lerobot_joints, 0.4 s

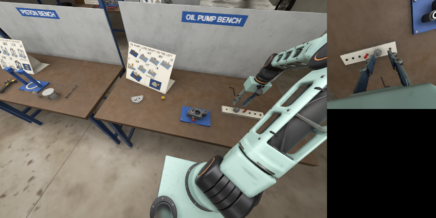R joints 36 41 16 86 -13 55 -17, 533 -240 116, -1 0 -100, -1 100 0, 46. Torso joints 395. Base. Camera -10 151 671, 56 13 -82, 22 -98 0
{"j1.pos": 36.2, "j2.pos": 40.8, "j3.pos": 16.0, "j4.pos": 86.4, "j5.pos": -12.7, "j6.pos": 55.0, "j7.pos": -16.8, "grip.pos": 33, "t1.pos": 395.4, "forward.pos": 0.0, "left.pos": 0.0, "turn_left.pos": 0.0}

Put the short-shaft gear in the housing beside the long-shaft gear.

{"j1.pos": 36.6, "j2.pos": 44.3, "j3.pos": 14.9, "j4.pos": 83.3, "j5.pos": -13.4, "j6.pos": 54.2, "j7.pos": -17.6, "grip.pos": 33, "t1.pos": 395.4, "forward.pos": 0.0, "left.pos": 0.0, "turn_left.pos": 0.0}
